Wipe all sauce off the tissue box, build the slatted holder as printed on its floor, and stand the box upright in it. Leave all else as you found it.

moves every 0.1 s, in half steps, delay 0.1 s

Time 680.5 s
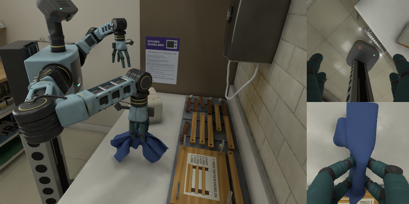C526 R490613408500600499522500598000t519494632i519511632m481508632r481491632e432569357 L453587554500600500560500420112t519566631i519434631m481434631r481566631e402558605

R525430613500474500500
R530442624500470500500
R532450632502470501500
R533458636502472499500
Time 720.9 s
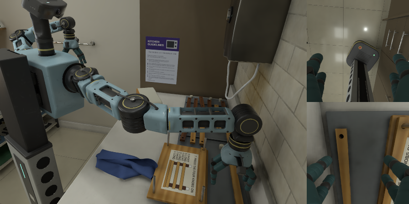C526 R564626366500600500402500521084t519450631i519550631m481550631r481450631e488577381 L380587556500600500599500485112t519566631i519434631m481434631r481566631e308558557

hold
hold
R501504518
R507510537
R513516559
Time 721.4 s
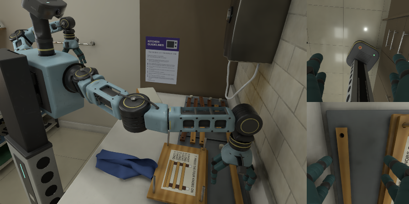C526 R564627368500600500402500521084t519450631i519550631m481550631r481450631e489576382 L380587556500600500599500485112t519566631i519434631m481434631r481566631e308558557

R516520570
R515522568502500500500
R511524559
R508524541e506508511
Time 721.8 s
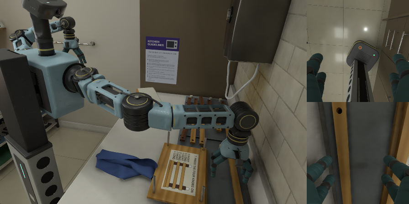C526 R567630378500600500402500521084t519450631i519550631m481550631r481450631e490576383 L380587556500600500599500485112t519566631i519434631m481434631r481566631e308558557

R503526528
R501528514
R499528506
R498520502
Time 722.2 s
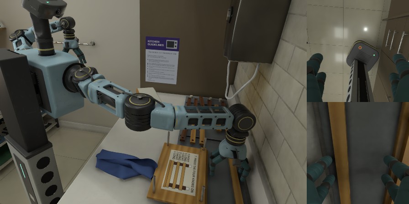C526 R568635383500600500402500521084t519450631i519550631m481550631r481450631e491577385 L380587556500600500599500485112t519566631i519434631m481434631r481566631e308557557

hold
hold
Rt500506500i500494500m500494500r500505500
Rt500513500i500488500m500488500r500512500
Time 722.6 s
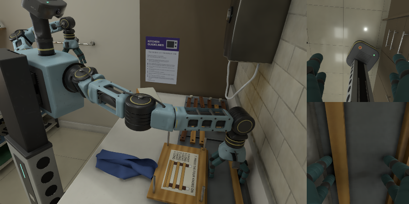C526 R568637383500600500402500521084t519450631i519550631m481550631r481450631e491577385 L380587556500600500599500485112t519566631i519434631m481434631r481566631e308557557

Rt500513500i500488500m500488500
Rt500512500i500488500m500488500r500512500
Rt500512500i500488500m500488500r500512500
Rt500512500i500488500m500488500r500512500
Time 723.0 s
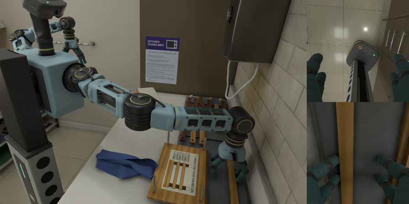C526 R568637383500600500402500521059t519464631i519539631m481538631r481461631e491577385 L380587556500600500599500485112t519566631i519434631m481434631r481566631e308557557

Rt500512500i500488500m500488500r500512500
Rt500512500i500488500m500488500r500512500
Rt500512500i500488500m500487500r500512500
Rt500505500i500487500m500489500r500513500
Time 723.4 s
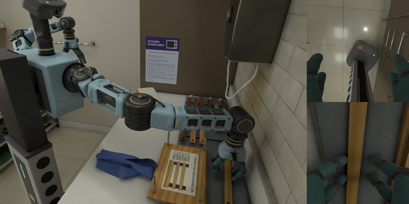C526 R568637383500600500402500521033t519478631i519527631m481525631r481473631e492577385 L380587556500600500599500485112t519566631i519434631m481434631r481566631e308557557

Rt500505500i500494500m500494500r500506500
Ri500493499m500496500r500506500
Ri500492499m500499500r500501500
Rt500508497i500484495m500486495r500515495
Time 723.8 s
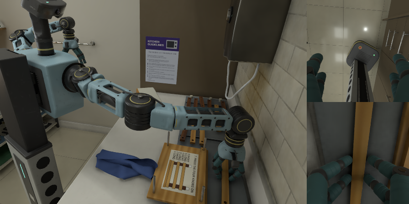C526 R568637383500600500402500521022t519484631i519522632m481518632r481481632e492577385 L380587556500600500599500485112t519566631i519434631m481434631r481566631e308557557

Rt500515493i500475489m500475488r500525488
hold
Rt500511495i500482492m500481491r500521491
Rt500509496i500483493m500482492r500519492
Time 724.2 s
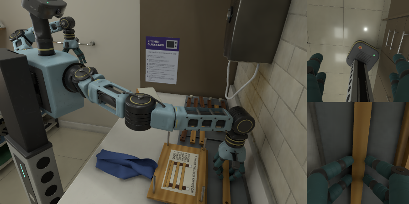C526 R568637383500600500402500521016t519486630i519518631m481515631r481483631e492577385 L380587556500600500599500485112t519566631i519434631m481434631r481566631e308557557

hold
Rt500511496i500482493m500481492r500520492
Rt500512495i500480491m500479490r500522490
Rt500513495m500478490r500523490
hold
R498486498
R498462498
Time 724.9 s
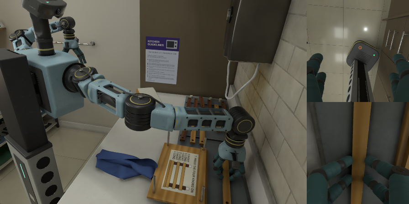C526 R568637383500600501402500521016t519485630i519518631m481515631r481483631e491577385 L380587556500600500599500485112t519566631i519434631m481434631r481566631e308557557

R496432501
R492404502
R476394503
R452398505
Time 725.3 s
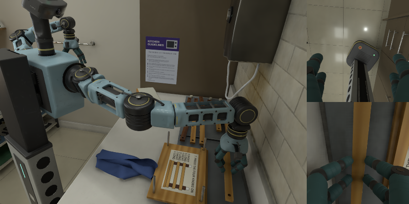C526 R568626383500600501402500521016t519485630i519518631m481515631r481483631e491576384 L380587556500600500599500485112t519566631i519434631m481434631r481566631e308557557

R422418509500498500500
R392446513e420522434
R368470515e396512424
R357486517e379490423
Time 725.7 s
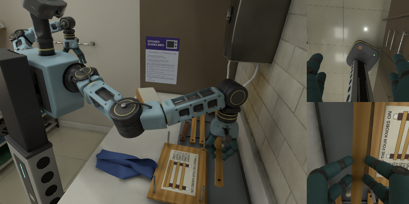C526 R556614385501600501402501520016t519485630i519518631m481515631r481483631e484578378 L380587556500600500599500485112t519566631i519434631m481434631r481566631e308557557

R349492521500498502500e371474431
R349496521e369454442
R352496522500498502500e369456456
R355498522
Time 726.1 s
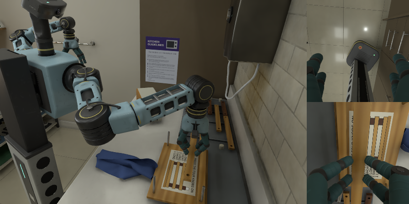C526 R533614388502600500402502520016t519485630i519518631m481515631r481483631e464576366 L380587556500600500599500485112t519566631i519434631m481434631r481566631e308557557

R374502520
R399508515e419522491
R433512511e453538499
R462510505e476536501
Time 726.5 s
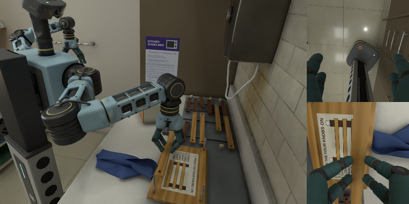C526 R514614391502600499402502519016t519485630i519518631m481515631r481483631e445573362 L379587556500600500599500485112t519566631i519434631m481434631r481566631e308557557

hold
hold
hold
R498498500500500502500t500512495i500481492m500479490
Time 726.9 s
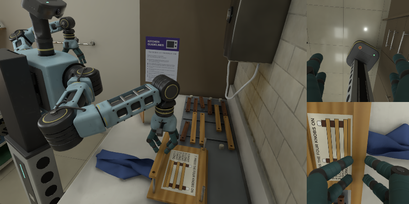C526 R511615391501600500402501519016t519485630i519518631m481515631r481483631e442578362 L380587556500600500599500485112t519566631i519434631m481434631r481566631e308557557

hold
hold
hold
R500502502500498500500
R500506502502496500500
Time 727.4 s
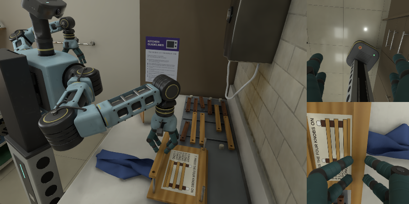C526 R511615391500600500402500519016t519485630i519518631m481515631r481483631e443578362 L380587556500600500599500485112t519566631i519434631m481434631r481566631e308558557

R500510502
R498510502e500516502
R498510500e503526504
R498512500e503530504
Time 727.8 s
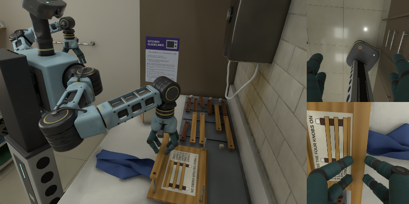C526 R511616392500600501402500518016t519485630i519518631m481515631r481483631e443579362 L380587556500600500599500485112t519566631i519434631m481434631r481566631e308557557

R500512500i500480491m500478489r500523489e503532504
R498512500e505530505
Re505524505
R498504500
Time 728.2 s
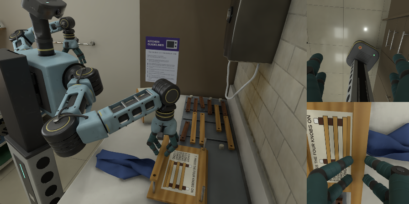C526 R511618392500600501402500518016t519485630i519518631m481515631r481483631e443584363 L380587556500600500599500485112t519566631i519434631m481434631r481566631e308558557

hold
hold
Rm500477489r500524488
hold
R502508500e507528507
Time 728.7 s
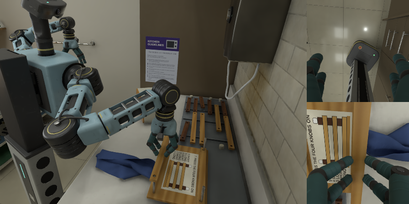C526 R511619392500600501402500518016t519485630i519518631m481515631r481483631e443585363 L380587556500600500599500485112t519566631i519434631m481434631r481566631e308557557

R506526499e513558516
R514540497e513550514
R525544493e513516506
R539540489t500512495i500477490m500475488r500525488e518482497
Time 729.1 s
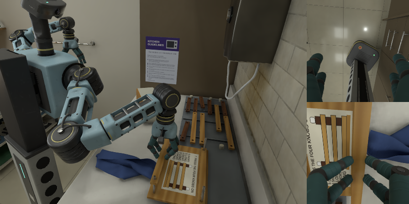C526 R512623392500600501402500518016t519486630i519519631m481516631r481484630e445591365 L379587556500600500599500485112t519566631i519434631m481434631r481566631e308557557

R550532484500498500500t500513495i500476490m500474487e523462492
R557524481i500476489r500526487e531454492
R559520480500496498500e538450495
R558518483e538460499
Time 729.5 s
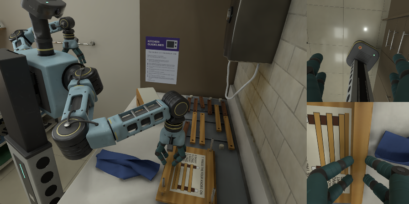C526 R520628389499600501401499517016t519486630i519518631m481516631r481484630e448587364 L379587556500600500599500485112t519566631i519434631m481434631r481566631e308558557

R550520484
R539524489500498498500t500512495i500476490r500525488
R525530491
R513526495t500506498i500488496m500487495r500513495
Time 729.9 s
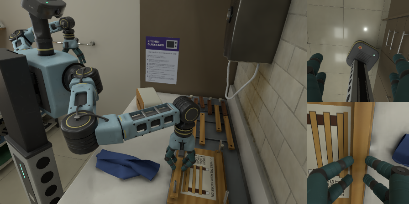C526 R527631387500600501401499515016t519486630i519518631m481516631r481484630e454582364 L379587556500600500599500485112t519566631i519434631m481434631r481566631e308557557

R506518499t500501500i500500499m500501500r500501500
Rt500498500i500502500m500502500r500498500
Rt500496500i500503500m500503500r500496500
Rt500496500i500503500m500503500r500496500
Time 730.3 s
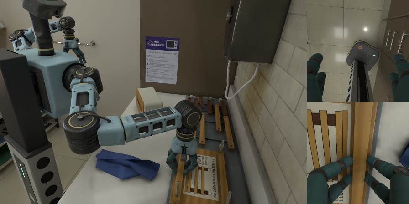C526 R528634387500600501401500515021t519485630i519521631m481519631r481482631e455582364 L380587556500600500599500485112t519566631i519434631m481434631r481566631e308557557

hold
Rt500497500i500501500m500502500
Rt500497501i500499500r500499500
R498484498t500497501m500501500r500499500
R498460498r500499500
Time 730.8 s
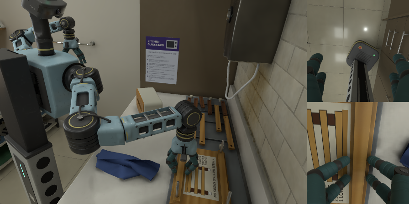C526 R528634387500600501401500515028t519479631i519523631m481522631r481479631e455582364 L380587556500600500599500485112t519566631i519434631m481434631r481566631e308557557

R499432506r500499500
R502410520t500499500e518466501
R507410548e531460504
R513426579e547450509
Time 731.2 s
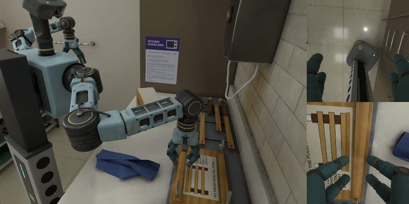C526 R529623388501600501401500515028t519478631i519523631m481522631r481478631e456580364 L380587556500600500599500485112t519566631i519434631m481434631r481566631e308557557

R519452608500502500500e565456518
R523476628e574470526
R523490640e584486537
R524498644
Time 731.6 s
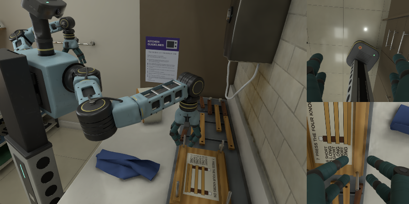C526 R532616405501600500401500516029t519477631i519523631m481522631r481478631e465573366 L380587556500600500599500485112t519566631i519434631m481434631r481566631e308557557

R524498644500502500500
R524498644
R524498646502502500500
R522500646502502500500
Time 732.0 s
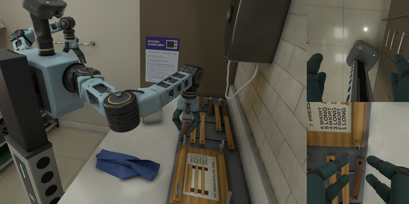C526 R536616428500600500401500517029t519477631i519523631m481522631r481478631e480571374 L380587556500600500599500485112t519566631i519434631m481434631r481566631e308557557

R522500645
R522498645
R524498644502502500500
R524498644
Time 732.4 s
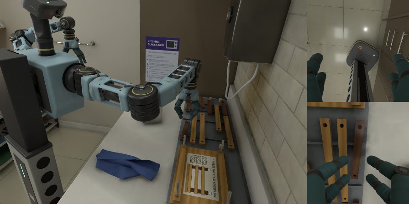C526 R540616452500600500402500518029t519477631i519523631m481522631r481478631e494571388 L380587556500600500599500485112t519566631i519434631m481434631r481566631e308557557

R524498644e560498621 Le500500500
R524498644500502498500e551494629
R523496642e540490633
R523498640
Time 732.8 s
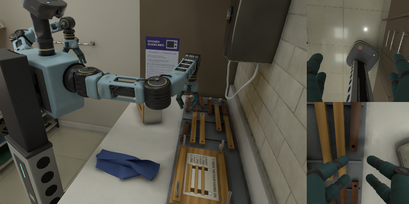C526 R545616475499600500402499519029t519477631i519522631m481522631r481478631e505571407 L380587556500600500599500485112t519566631i519434631m481434631r481566631e308557557

R522506624502502498500
R518520603
R512536571
R508548541
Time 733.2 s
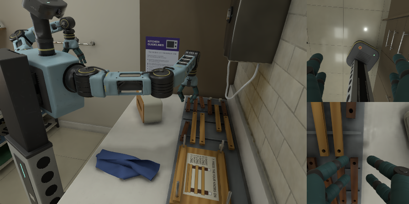C526 R548618495499600500402499520029t519477631i519522631m481522631r481478631e509570428 L380587556500600500599500485112t519566631i519434631m481434631r481566631e308558557

R505544517
R501530504
hold
hold
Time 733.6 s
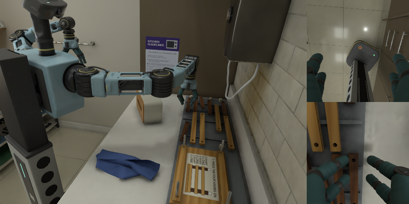C526 R549624499500600500402500520029t519477631i519522631m481522631r481478631e509573433 L380587556500600500599500485112t519566631i519434631m481434631r481566631e307558557

R500500498
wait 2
B501500500
B508503499
B520509497
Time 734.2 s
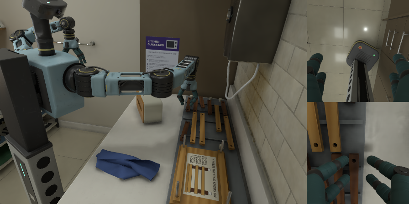C526 R549624499500600500402500520029t519477631i519522631m481522631r481478631e509573433 L380587556500600500599500485112t519566631i519434631m481434631r481566631e308558557

B530514495
B533515494
B528512496
B516506498
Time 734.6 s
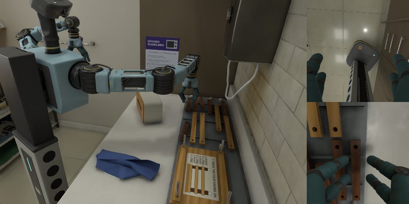C526 R552625509500600500402500521029t519477631i519522631m481522631r481478631e511573444 L384588568500600499599500483112t519566631i519434631m481434631r481566631e312558570

hold
hold
hold
hold
